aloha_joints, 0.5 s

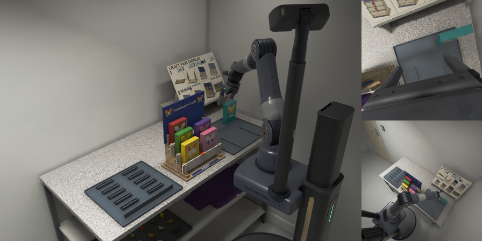R joints 33 39 78 15 47 -41, 549 -264 1015, 34 1 -94, 0 -100 -1, 110. Torso joints 548. Base. Camera -543 1163 1821, 64 -62 -46, -70 -71 -2
[0.572, 0.678, 1.367, 0.264, 0.821, -0.720, 1.00, 0.548, 0.000, 0.000, 0.000]

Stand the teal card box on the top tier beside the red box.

[0.674, 0.962, 0.968, 0.269, 0.951, -0.796, 1.00, 0.548, 0.000, 0.000, 0.000]
